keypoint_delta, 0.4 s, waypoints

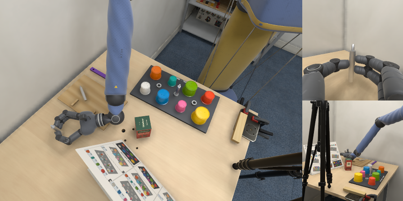R -368 701 234, -97 6 -24, -24 0 97, 10, tips 0 -19 158, 15 14 159, -15 14 160. Base. Camera 783, 6 87 49, 100 -7 0

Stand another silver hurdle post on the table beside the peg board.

R501522502497490508502490487t500504498i500495498m500495498 B500500500
